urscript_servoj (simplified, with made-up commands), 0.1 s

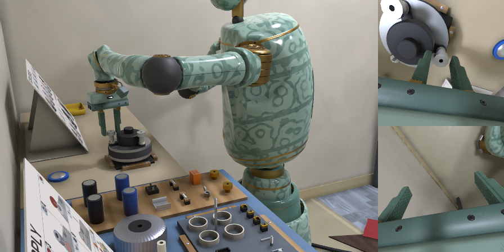R joints 57 22 123 126 83 131 -22, 34 -523 752, -2 -1 -100, 0 100 -1, 110. L joints 109 45 -94 103 129 -108 32, 515 216 927, 0 0 -100, 87 49 0, 33. Torso joints 236. Base. Camera 269 1375 1328, 1 -95 -32, -100 0 -3
right: servoj([1.0035, 0.3819, 2.1424, 2.2034, 1.4484, 2.2815, -0.3917])
right: rq_move(0)
left: servoj([1.8980, 0.7925, -1.6465, 1.8010, 2.2518, -1.8909, 0.5532])
left: rq_move(179)
set_torso([0.236])
set_base([0.000, 0.000, 0.0000])

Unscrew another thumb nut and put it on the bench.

left: servoj([1.8276, 0.7948, -1.5546, 1.8038, 2.2505, -1.9651, 0.0985])
set_base([0.000, 0.000, -0.0004])
